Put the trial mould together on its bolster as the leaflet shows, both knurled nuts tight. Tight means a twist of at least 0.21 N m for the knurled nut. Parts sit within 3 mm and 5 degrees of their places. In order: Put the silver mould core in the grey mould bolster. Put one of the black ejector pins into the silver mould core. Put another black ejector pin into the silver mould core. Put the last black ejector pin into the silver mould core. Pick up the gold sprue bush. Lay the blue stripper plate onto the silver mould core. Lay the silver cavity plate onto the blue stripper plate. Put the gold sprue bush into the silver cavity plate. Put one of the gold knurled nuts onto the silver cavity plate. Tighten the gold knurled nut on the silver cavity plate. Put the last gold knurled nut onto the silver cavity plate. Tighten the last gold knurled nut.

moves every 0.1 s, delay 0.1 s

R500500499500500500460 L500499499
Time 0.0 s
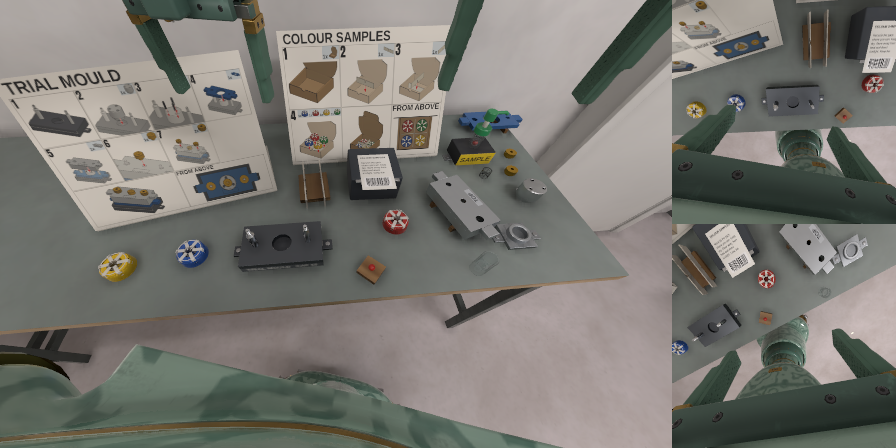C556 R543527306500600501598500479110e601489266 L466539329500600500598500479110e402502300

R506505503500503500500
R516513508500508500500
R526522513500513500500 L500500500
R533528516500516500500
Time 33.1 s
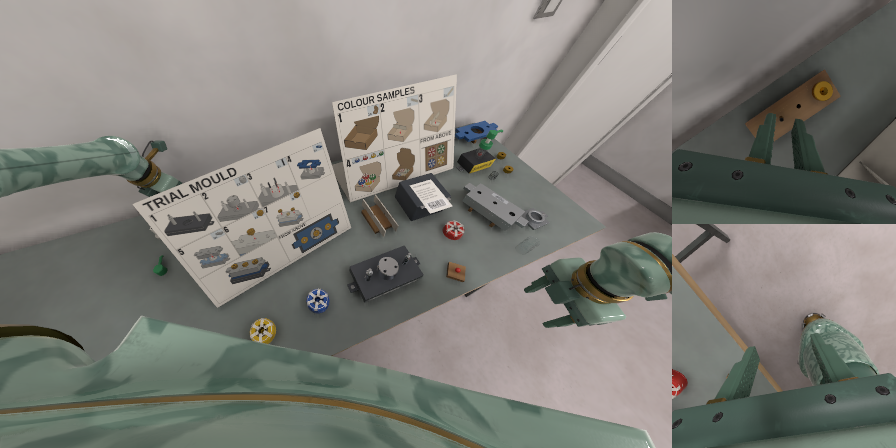C556 R614631284500600500507500400063e639540227 L390636366512595527591500459021e380546289

L500516500
L500519500
L500516500
L499511499
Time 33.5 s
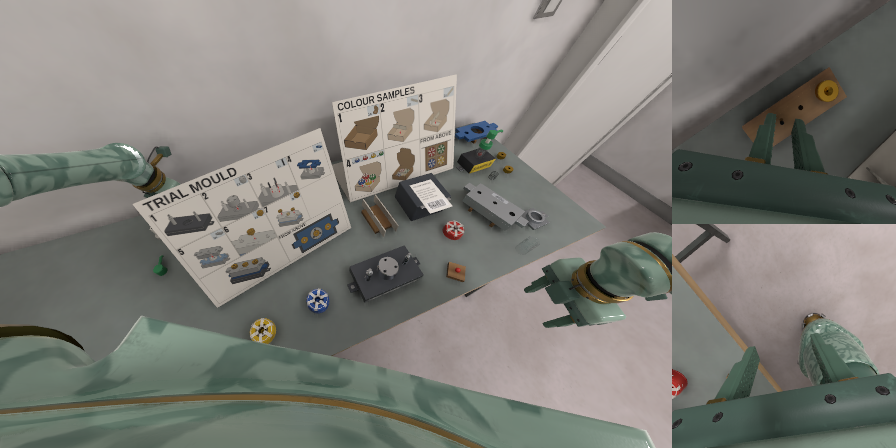C556 R614631284500600500507500400063e639540227 L390642366512596527591500459021e382550292

L499507499
hold
L500501500
hold
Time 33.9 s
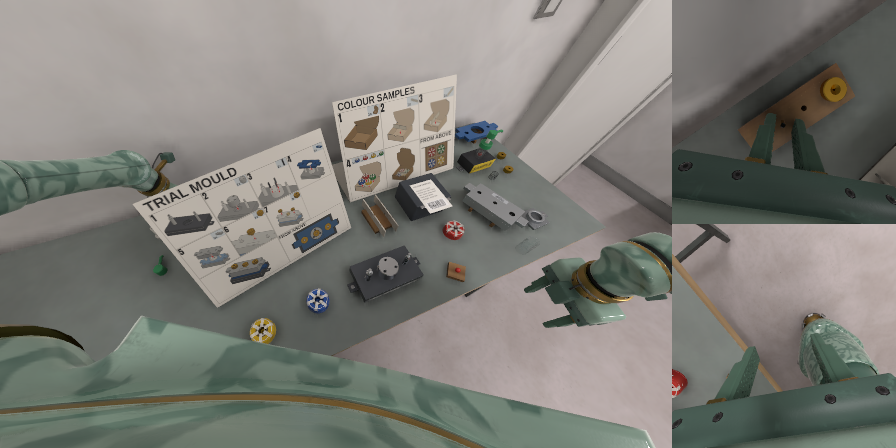C556 R614631284500600500507500400063e639540227 L390645366512595527591500459021e383551292

L500499500500500500479
L500499500
hold
hold
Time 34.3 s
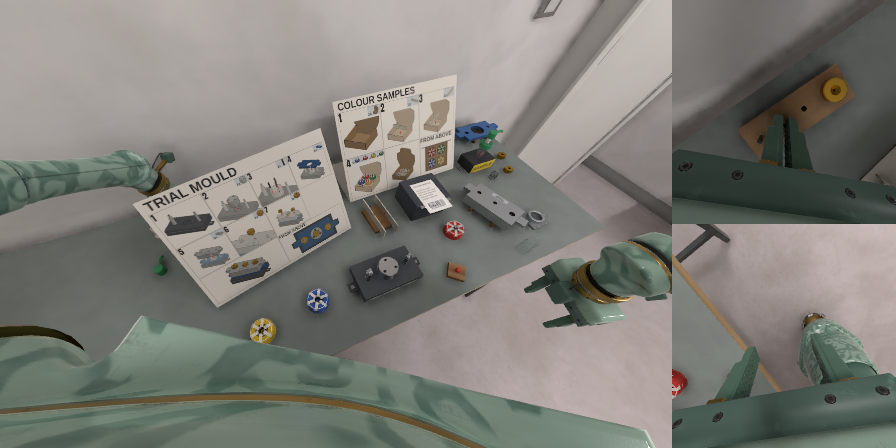C556 R614631284500600500507500400063e639540227 L390645366512595527591500459005e383551292

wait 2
L500485500
L501469500
L505457499
L510452498
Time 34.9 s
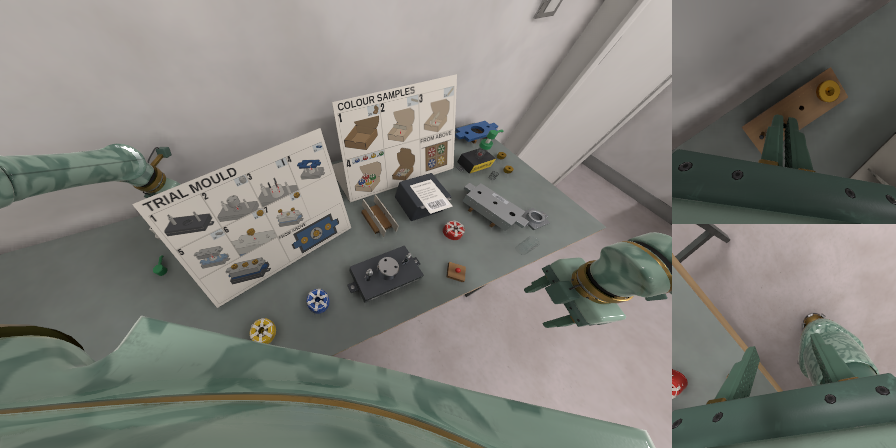C556 R614631284500600500507500400063e639540227 L391636366512595527591500459005e379546289

L519451496
L527454495
L532456495e495484493
L533457494
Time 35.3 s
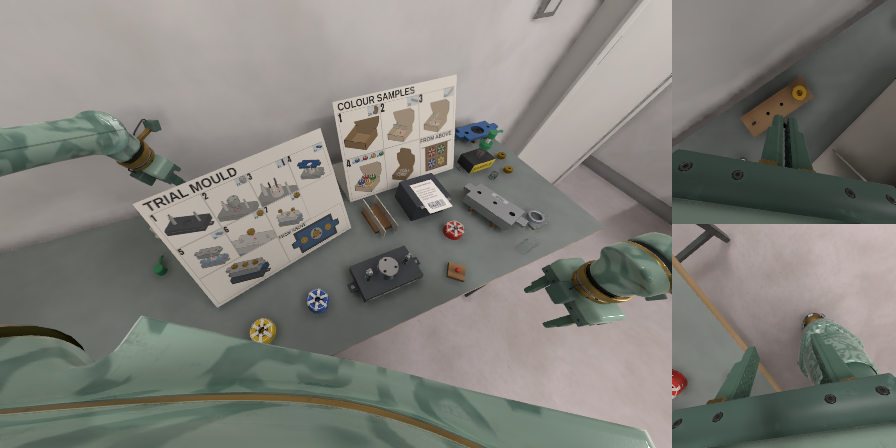C556 R614631284500600500507500400063e639541227 L399616365512595528591501459005e375539284

L533457494
L534458494
L535458493
L536459492
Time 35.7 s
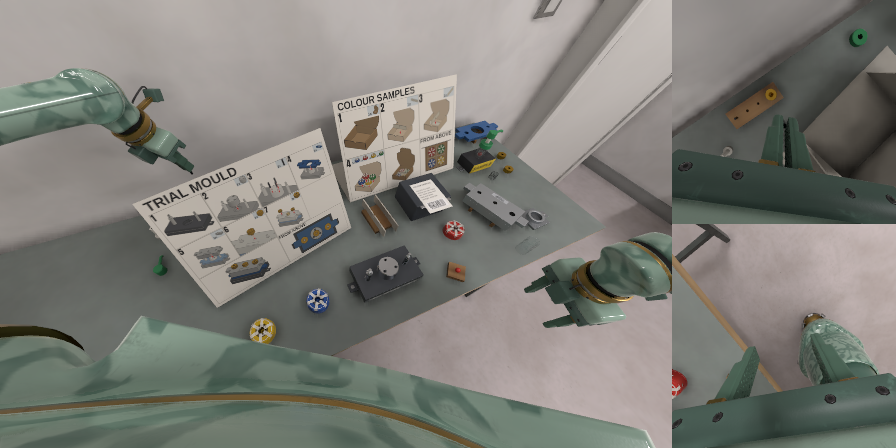C556 R614631284500600500507500400063e639540227 L414597362512595528591501459005e375534283

L539462490
L541466488
L544471485
L546476482e511486515
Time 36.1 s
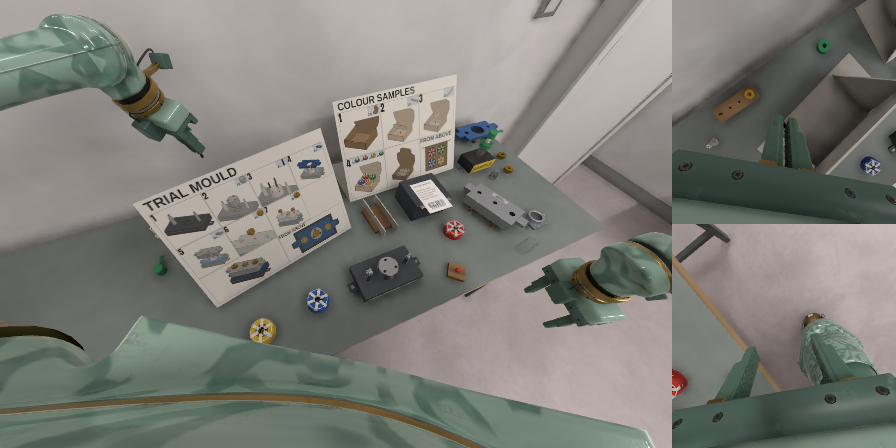C556 R614631284500600500507500400063e639540227 L430582357512595527591501458005e378530288

L547481479e513485515
L548486477500500499500e516484517
L548494477e517489519
L549499477e521490522
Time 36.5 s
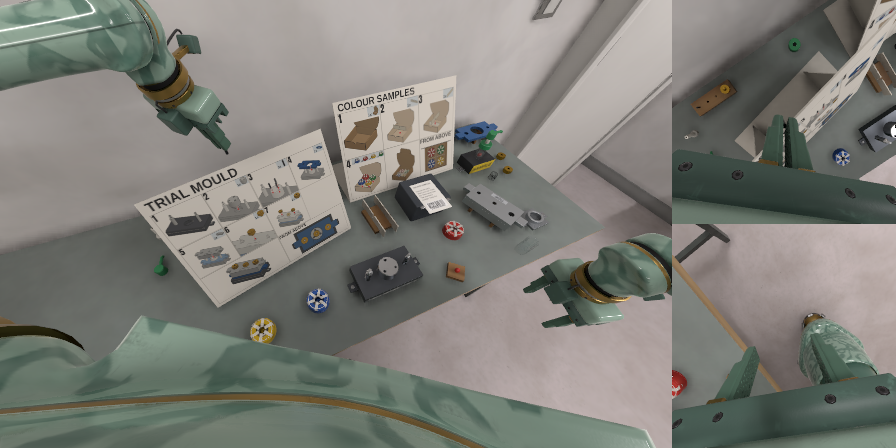C556 R614631284500600499507499400063e639541227 L450575348512595528591501459005e384524295

L548507477e525490524
L547514476
L544520477499501499500
L542525478
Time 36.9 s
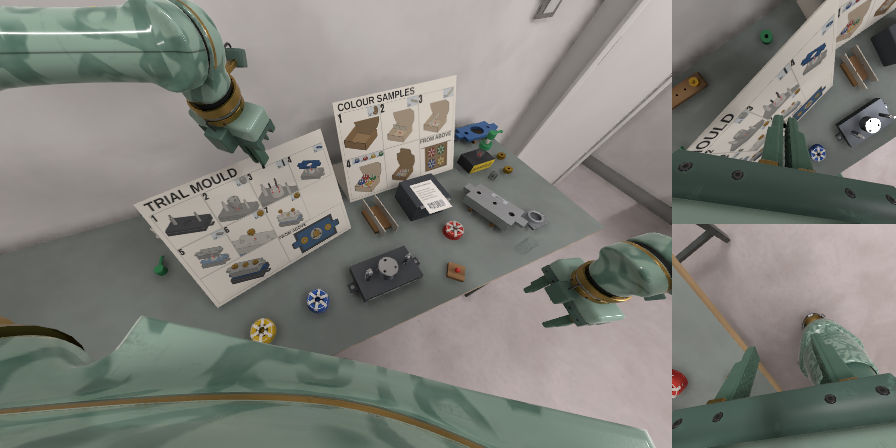C556 R614632285500600500507500400063e639541227 L471579338511595528591501459005e397521306

L542527480
L542528480
L542528481
L543527482
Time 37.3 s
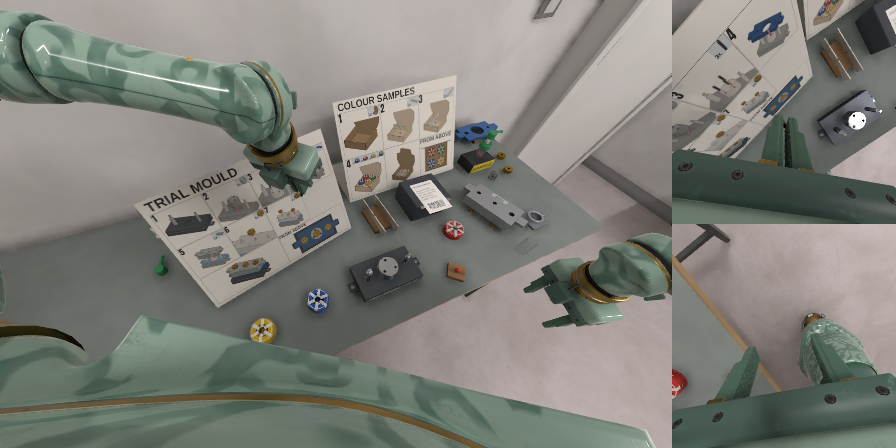C556 R614632285500600500507500400063e639541227 L489591330511596527591501458005e415524317

L544526482
L545526483
L545525484
L545524484
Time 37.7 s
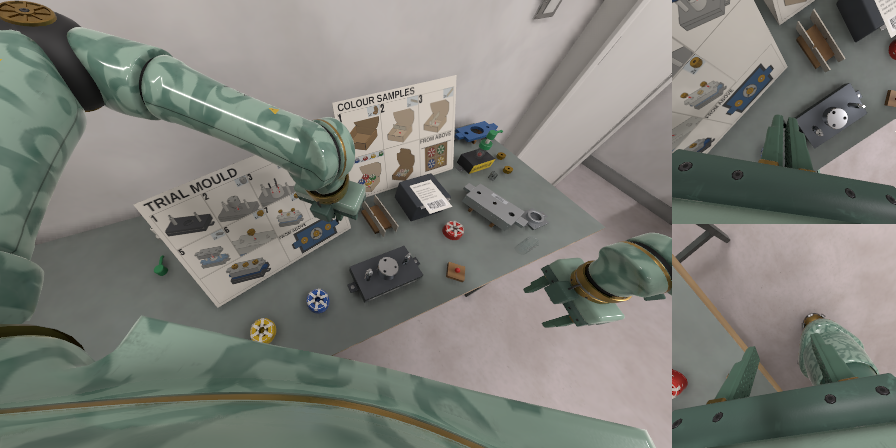C556 R614632285500600500507500400063e639541227 L508603322511596527591501459005e437530322

L545524484
L546524485
L545524486
L542524486
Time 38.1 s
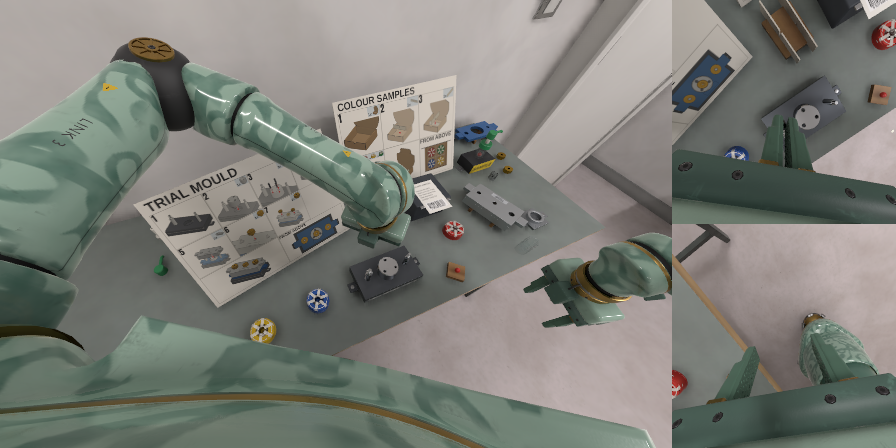C556 R614632285500600500507500400063e639541227 L528613316511596527591501459005e459538321

L532524489
L521523493
L510522497500501499500
L503521500
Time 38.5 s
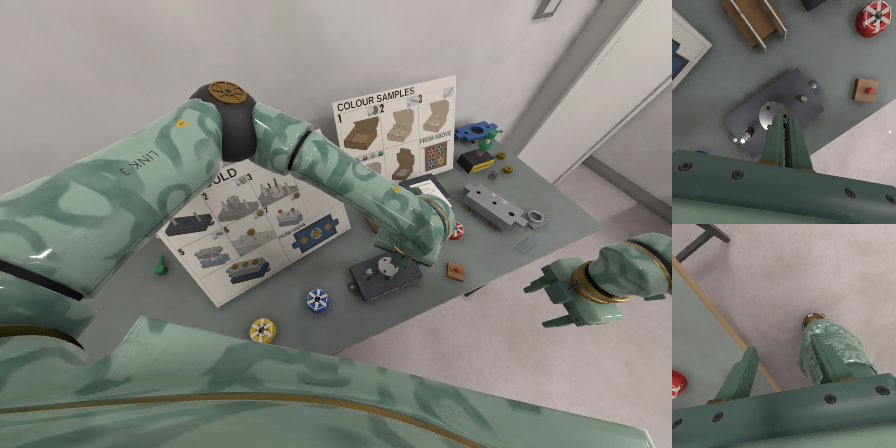C556 R614632285500600500507500400063e639541227 L540624311511596527591501458005e470547317

L500513501
hold
hold
hold
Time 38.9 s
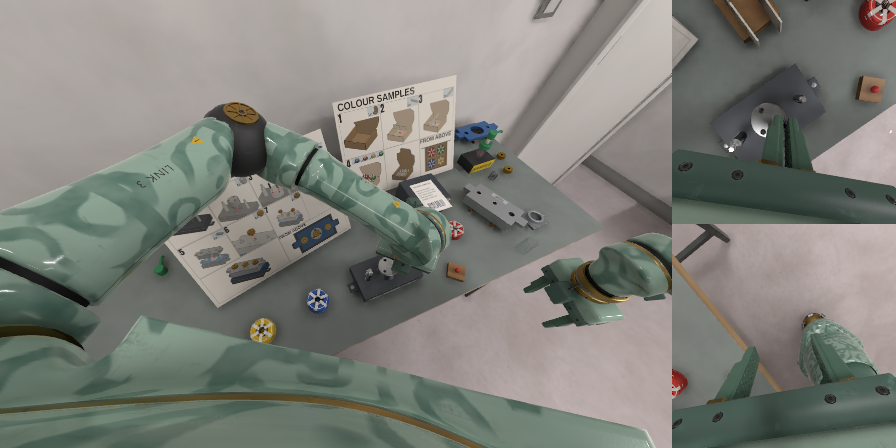C556 R614632285500600500507500400063e639541227 L540628311512596527591500458005e470549317

hold
hold
L499500500
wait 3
L499504499
L499508499
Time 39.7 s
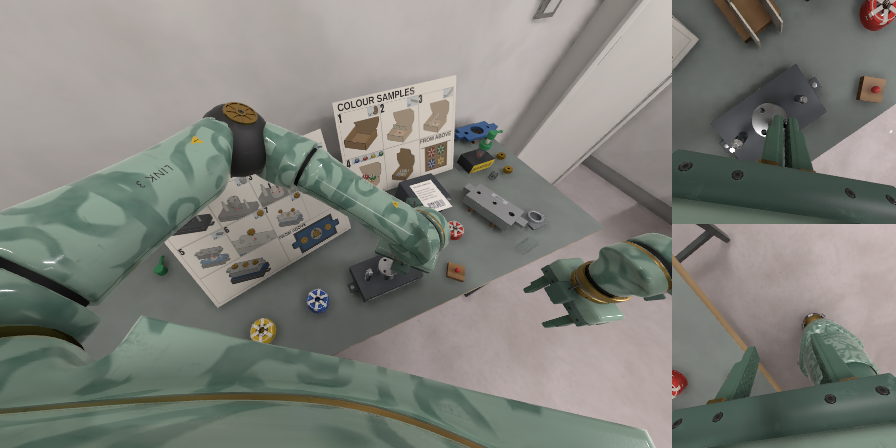C556 R614632285500600500507500400063e639541227 L540629311512596527591500458005e470550317

L499508499501500499500
L500506499
L500505499500500500500
L500505500
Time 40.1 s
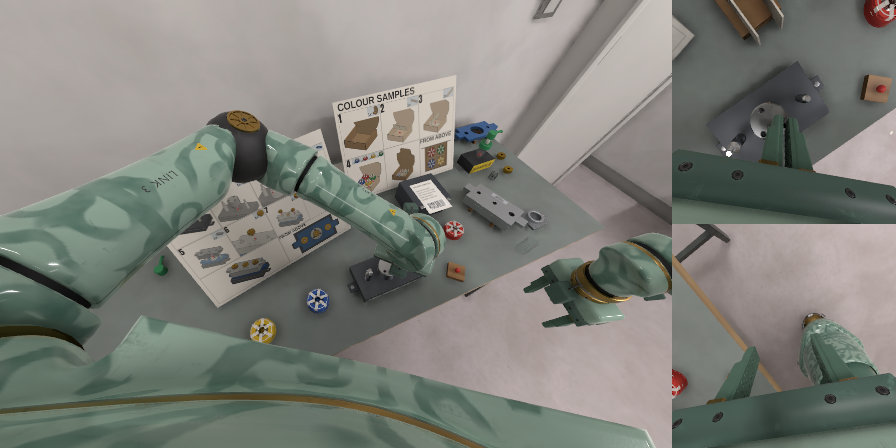C556 R614632285500600500507500400063e639541227 L540632311513595527591500458005e470552316

L499506500
L499507500
L500508500
L500507500
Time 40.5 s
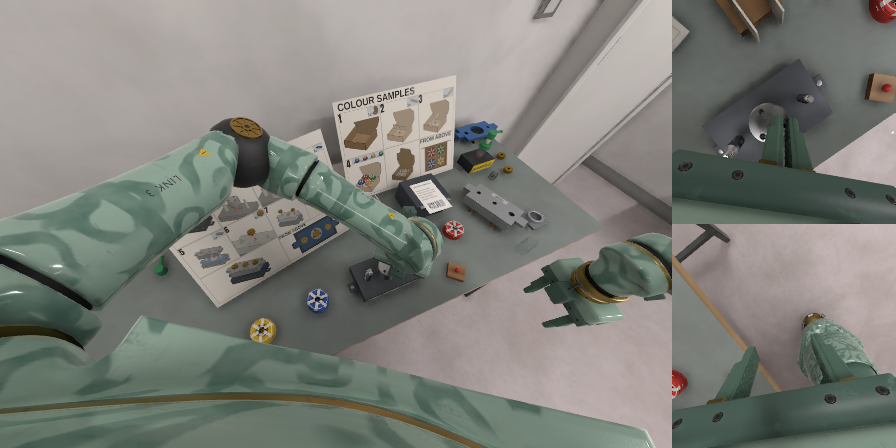C556 R614632285500600500507500400063e639541227 L540636311512595527591500458005e470554316

L500504499
hold
hold
L499500500500500500513
L499499500
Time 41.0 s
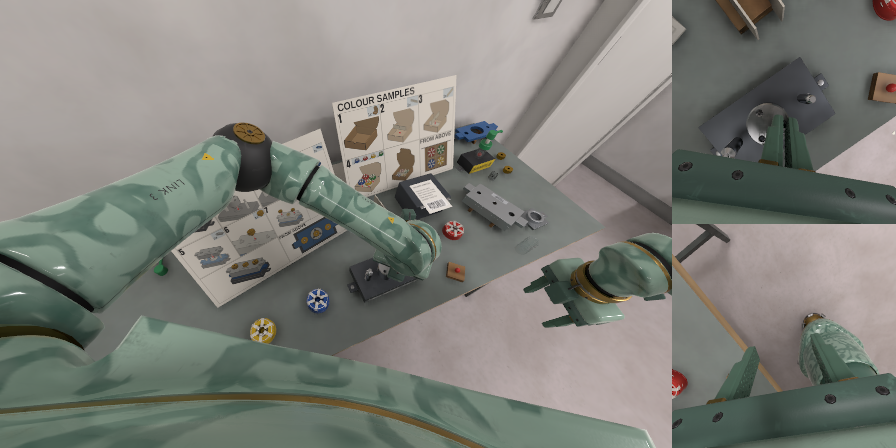C556 R614632285500600500507500400063e639541227 L540637311512595527591500458005e470555315

hold
hold
hold
hold
L499485500
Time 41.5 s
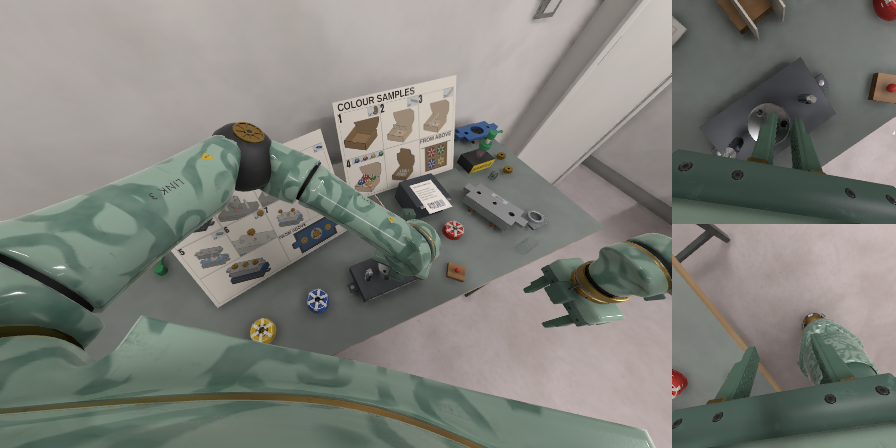C556 R614632285500600500507500400063e639541227 L540637311512595527591500458018e470555315

L496470501
L486462504
L473460506
L463464509
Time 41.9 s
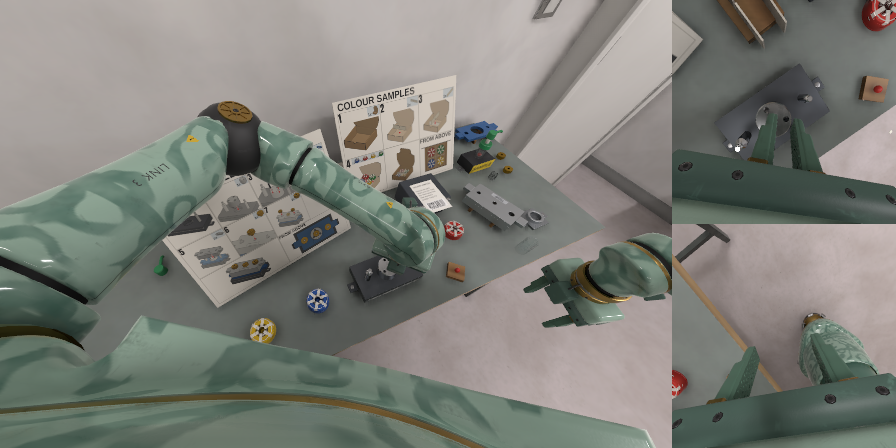C556 R614632285500600500507500400063e639541227 L535624312513595527591500458018e463544320

L456470511500500501503
L454472512
L453472512
L453473511
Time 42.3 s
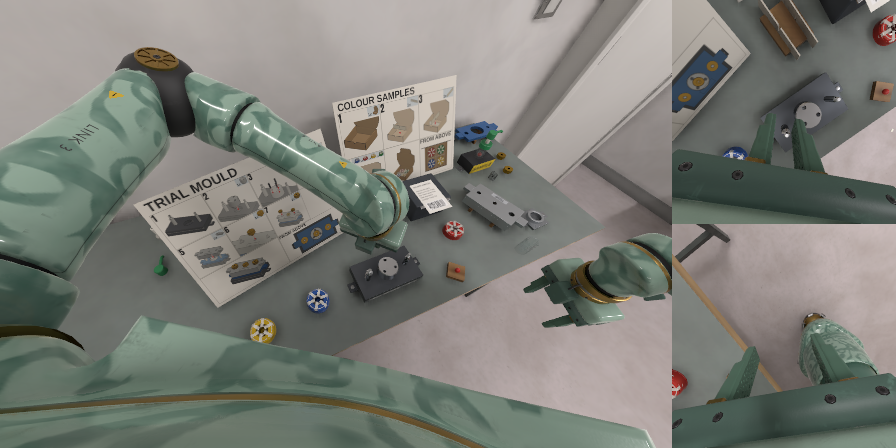C556 R614632285500600500507500400063e639541227 L517610317513595528591500458021e442533323

L453473511
L453473512
L453473514
L454474516
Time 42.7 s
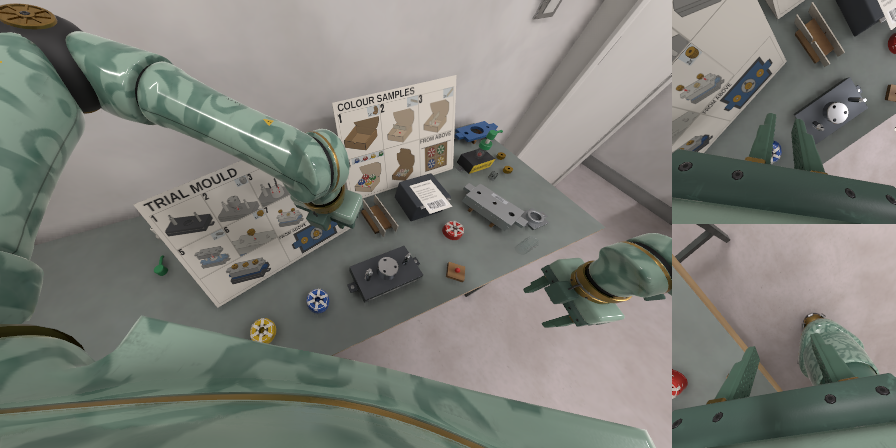C556 R614632285500600500507500400063e639541227 L497598322513595528591500458021e419525318

L454475517
L454476520
L454477523
L455479525
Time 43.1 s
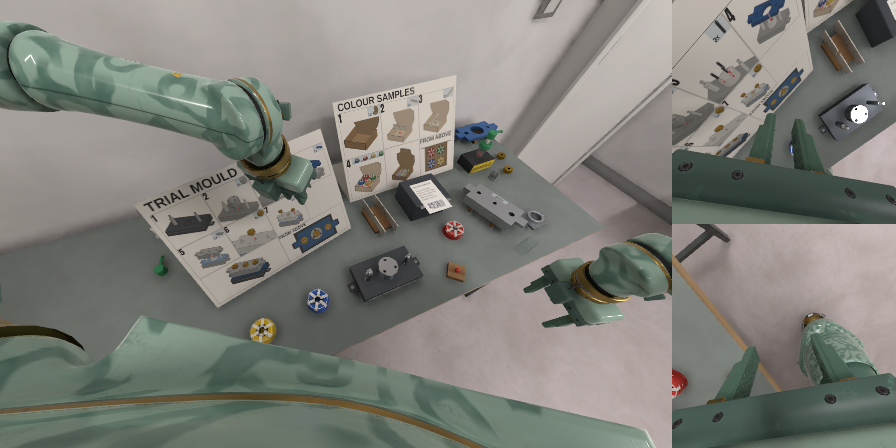C556 R614632285500600500507500400063e639541227 L478588330513595527590500457021e398523307

L455480526
L454482527
L453484526
L451490523
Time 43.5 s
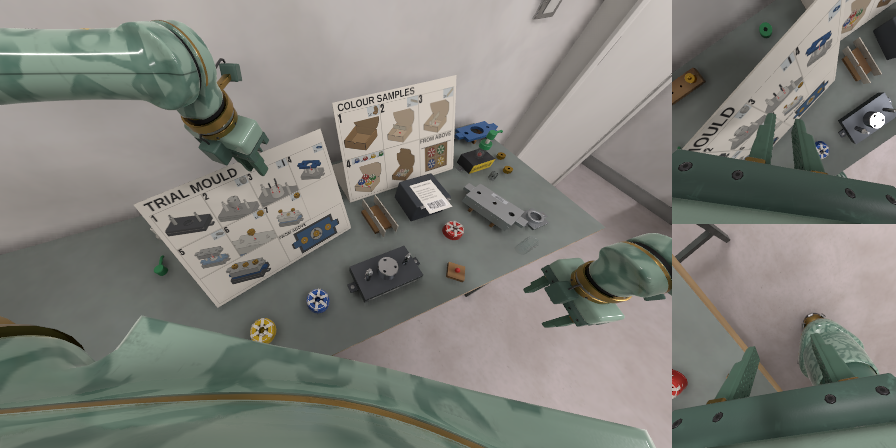C556 R614632285500600500507500400063e639541227 L458579341513595527590500457021e384524295

L450497520
L448506516
L448513512500499501500
L450518510
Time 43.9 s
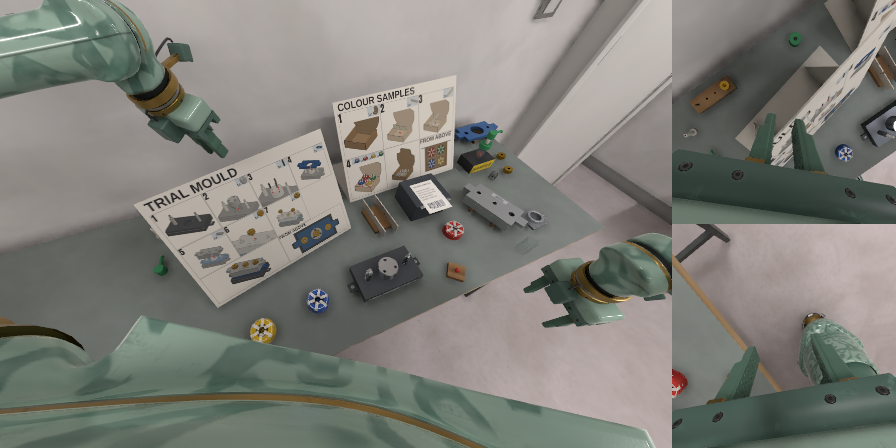C556 R614632285500600500507500400063e639541227 L436580349513595527590499457021e376530284

L452523508
L455529508
L458534509
L462538509
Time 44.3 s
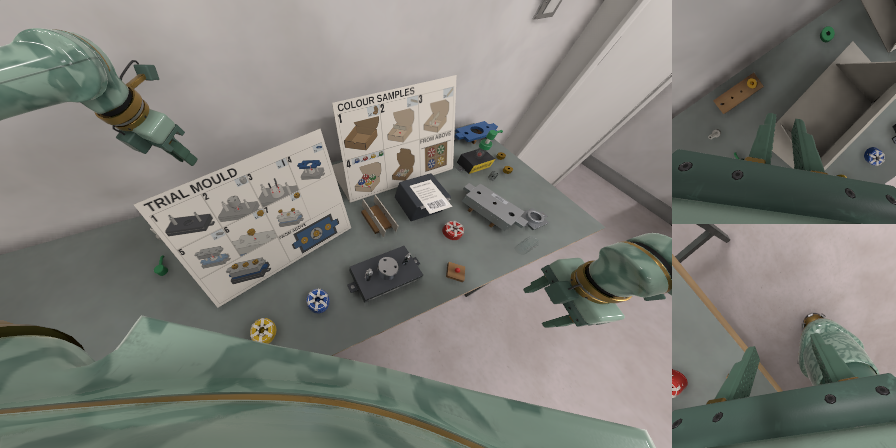C556 R614632285500600500507500400063e639541227 L416591353513596526591499458021e372535277

L465540509
L466541510501500501500
L467542510
L468543509
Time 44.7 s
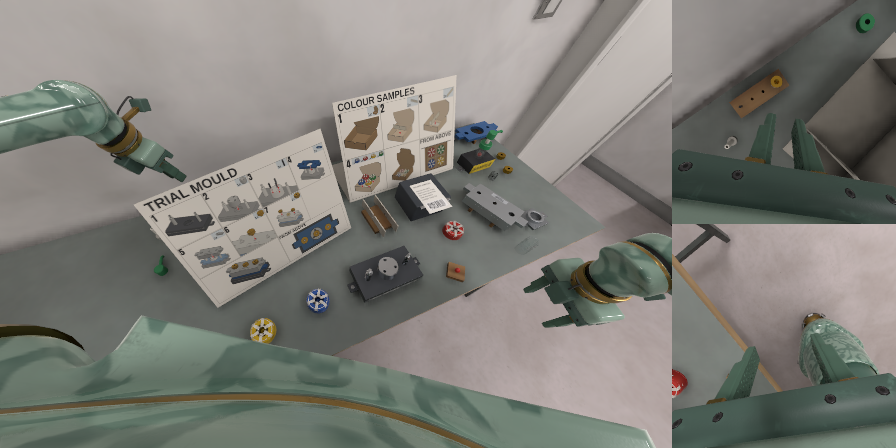C556 R614632285500600500507500400063e639541227 L401608358513596527591500458021e372538278

L468543509e507506515
L469541510
L471538510
L480534506500500501500
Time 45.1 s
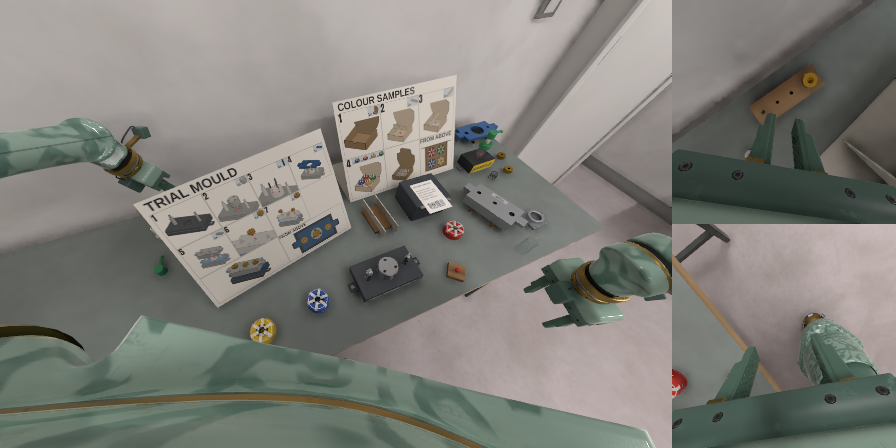C556 R614632284500600500507500400063e639541227 L387627362513596527591500458021e376542284

L490526503
L497514501
hold
L501500500
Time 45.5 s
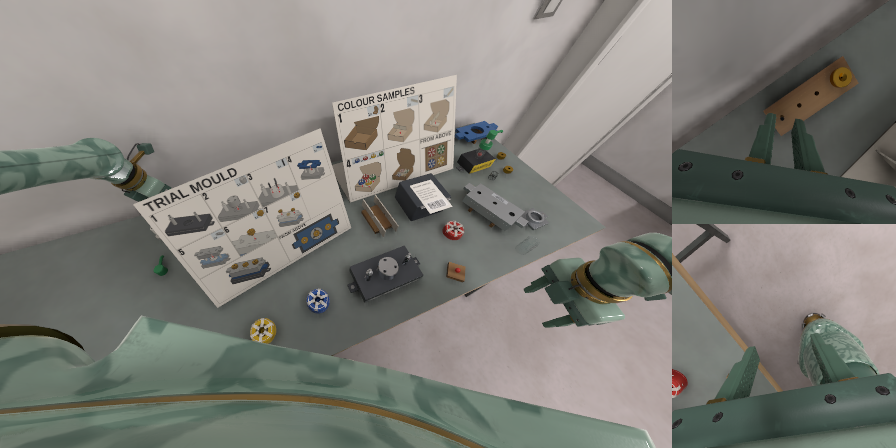C556 R614632284500600500507500400063e639541227 L383636363512596527591500458021e378545287

hold
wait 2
L501499500
hold
hold
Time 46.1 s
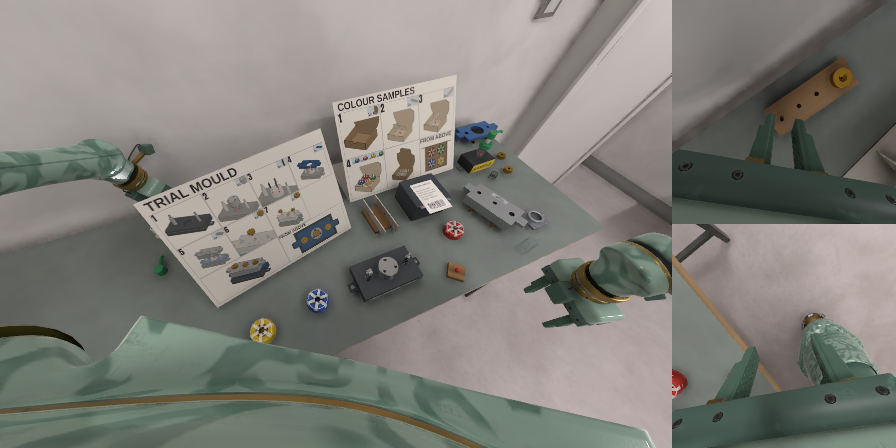C556 R614632284500600500507500400063e639541227 L383636363512596527591501458021e378545288

hold
L500509500
L499517500
L499518499
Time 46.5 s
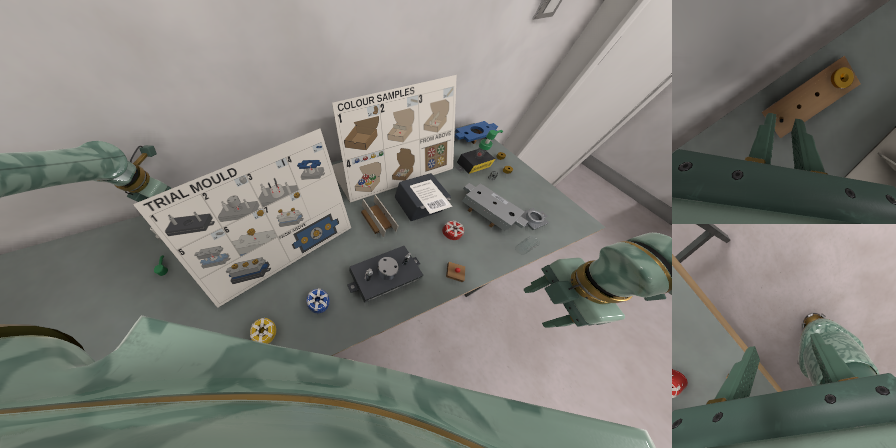C556 R614632285500600500507500400063e639541227 L383640364512596527591500458021e379547289

L500515500
L500511499
L500507499
L500503500
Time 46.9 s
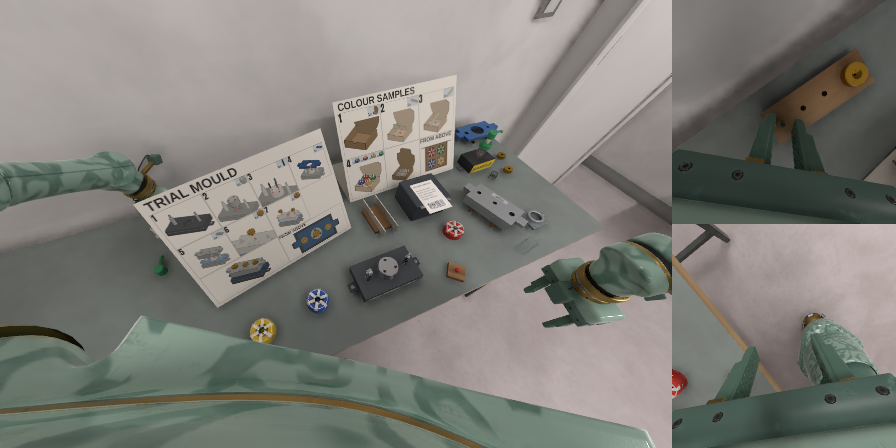C556 R614632284500600500507500400063e639541227 L383645363512596527591500458021e381550290

L500501500
hold
L499500499500500500479
hold
L500499500
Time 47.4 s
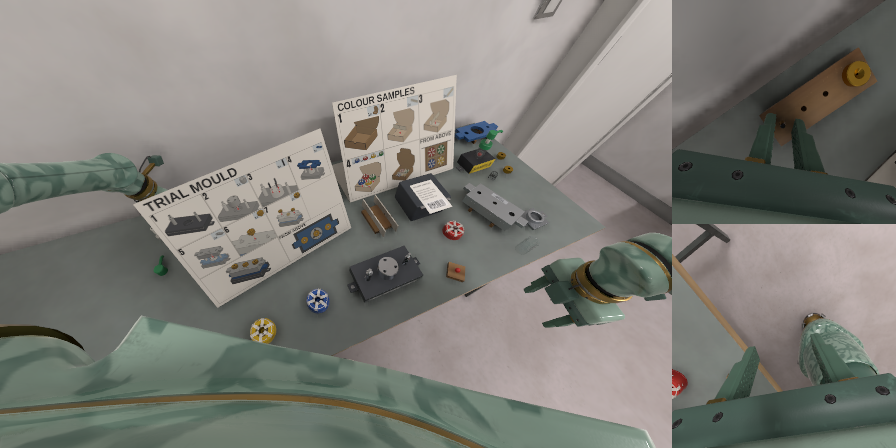C556 R614632284500600500507500400063e639541227 L383645363512596527591500458004e381550291

hold
hold
hold
L500485500
L501469500
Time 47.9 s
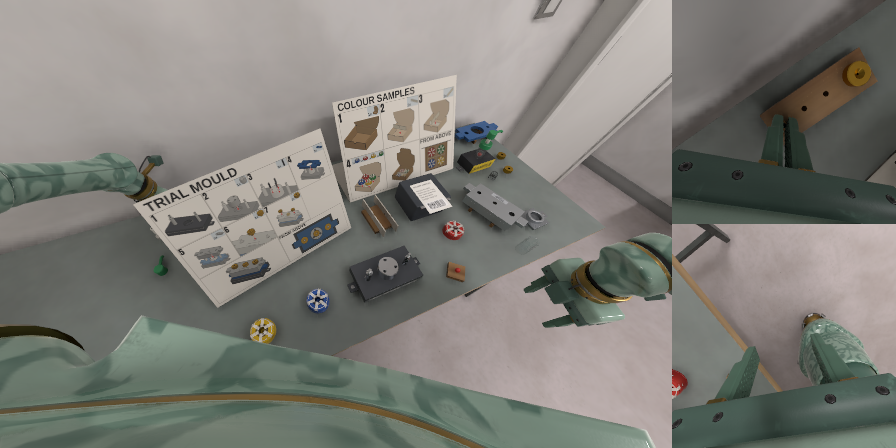C556 R614632284500600500507500400063e639541227 L383645363512596527591500458005e380549290

L504457498
L509452496500500499500
L518451494
L526454492500500499500
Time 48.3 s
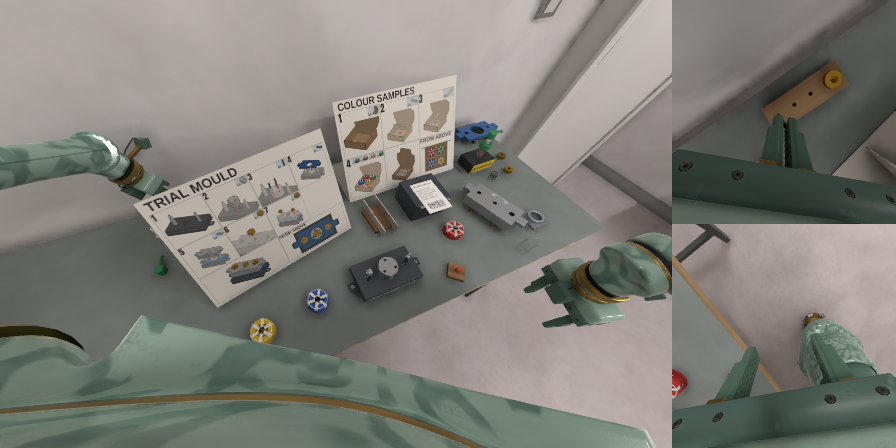C556 R614632285500600500507500400063e639541227 L385626362512595527591501458005e374541282

L530456490
L531457489501500499500
L532457490
L533457490
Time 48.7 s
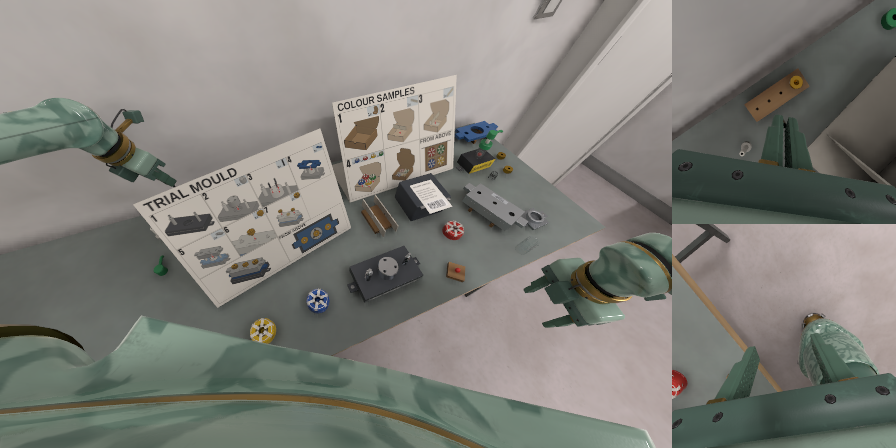C556 R614632284500600500507500400063e639541227 L398607358513595529591501458005e371537275

L534458489
L535460488500500499500
L538463487
Re501500500 L541467485500500499500e504490508
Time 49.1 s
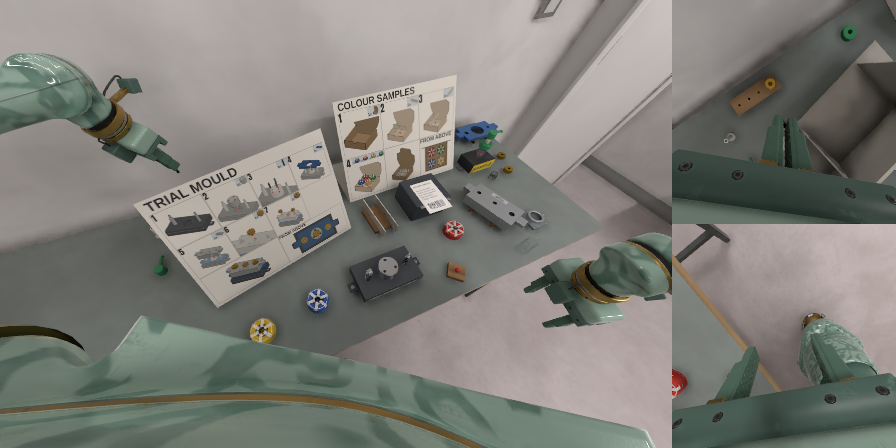C556 R614632284500600500507500400063e639541227 L412589353513595530591501458005e370535274

L544471484
L546475484
L549481482
L550484482
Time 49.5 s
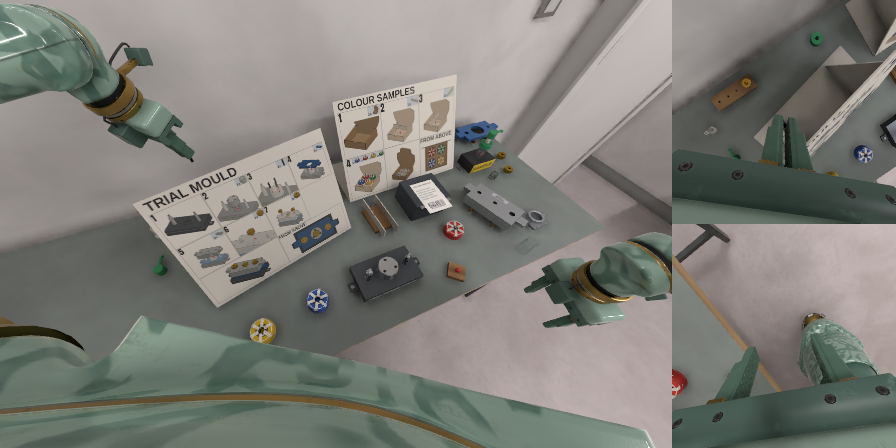C556 R614631284500600500507500400063e639540227 L431577346513594530591501458005e374529280

L551489482
L551494482
L552501483
L551508485e530486533
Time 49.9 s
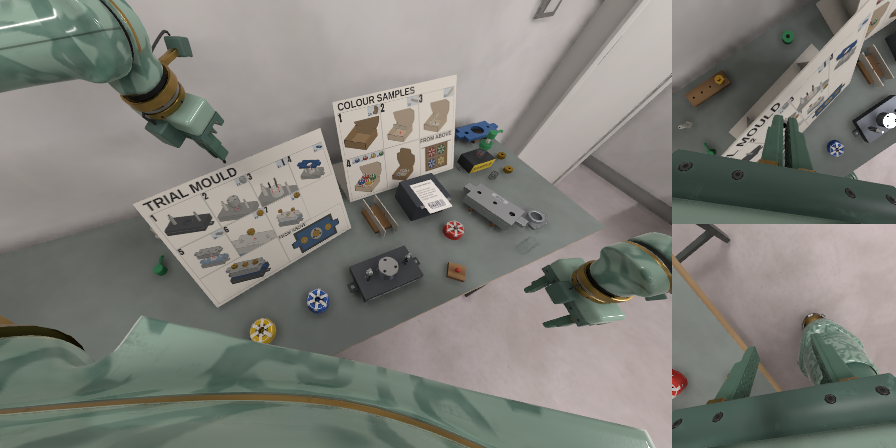C556 R614631284500600500507500400063e639540227 L453573338512595530591501458005e383523293

L550515486e535489534
L549520487499501499500e537493533
L547524488
L546526488499501500500
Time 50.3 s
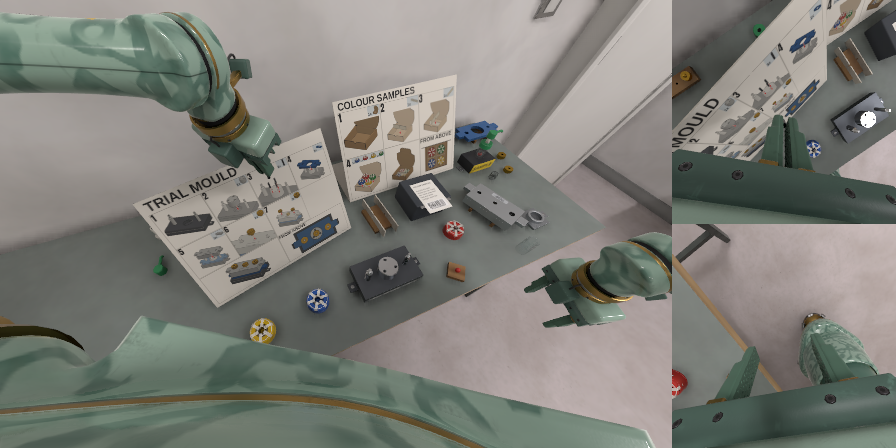C556 R614631284500600500507500400063e639540227 L474581333512595529591501458005e399520308

L546527487
L545527488
L545528487499500499500
L544529487
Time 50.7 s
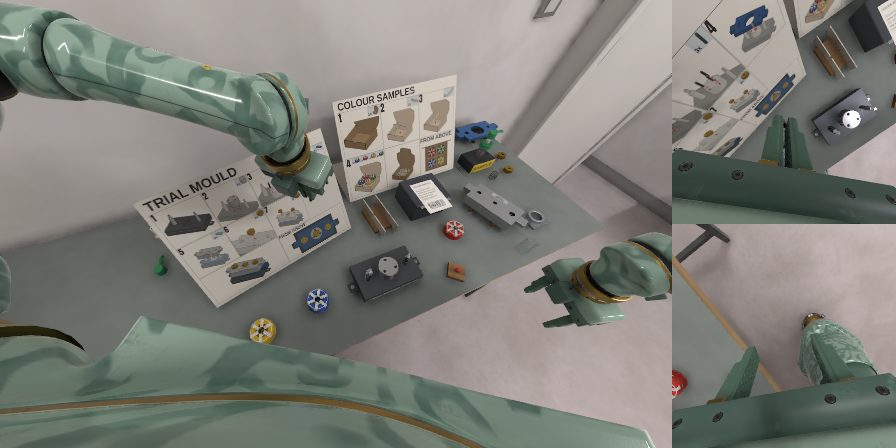C556 R614631284500600500507499400063e639540227 L494592328512595528591501458005e421523318

L543530487
L543530487500501499500
L544530487
L544530487
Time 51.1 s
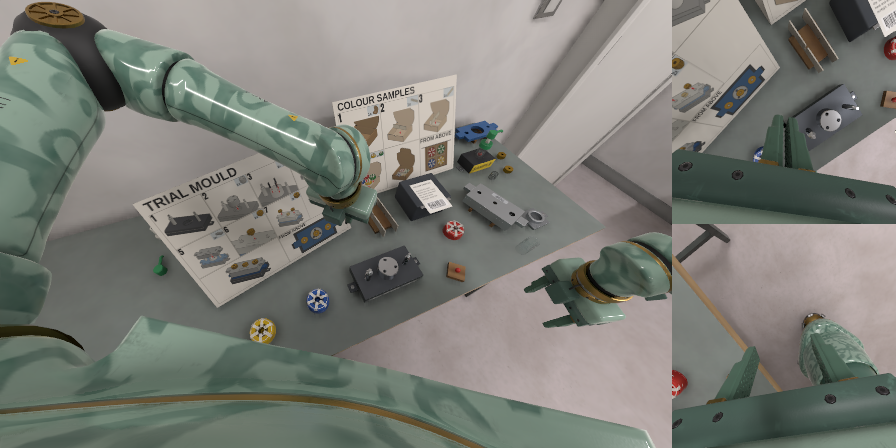C556 R614631284500600500507500400063e639540227 L513605322512595527591501458005e442531323

L543529487
L540528488500501500500
L530527491
L519526495
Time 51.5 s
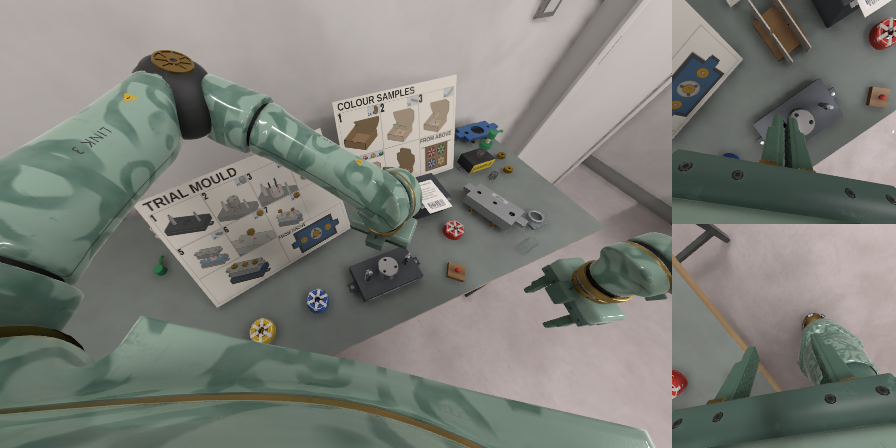C556 R614631284500600500507500400063e639540227 L530617317511596527590501457005e461541321

L509525498
L502522499
L500513500
hold
